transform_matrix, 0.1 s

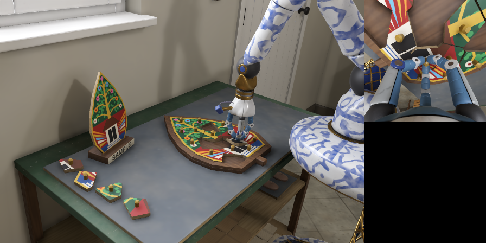R 386 125 56, 0 0 -100, 57 -82 0, 7, tips 0 -9 144, 10 7 146, -11 7 147. Base. Camera -149 1094 653, 56 -69 -45, -75 -65 6
matrix: 0.822 0.570 -0.001 0.386 0.570 -0.822 -0.002 0.125 -0.002 0.001 -1.000 0.056; gripper: 0.007; thumb: 0.000 -0.009 0.144; index: 0.010 0.007 0.146; middle: -0.011 0.007 0.147
base: 0.000 0.000 0.000

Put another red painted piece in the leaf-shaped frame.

matrix: 0.822 0.570 -0.005 0.385 0.570 -0.822 -0.009 0.124 -0.009 0.004 -1.000 0.057; gripper: 0.000; thumb: 0.000 -0.004 0.143; index: 0.000 0.000 0.140; middle: 0.001 -0.001 0.140
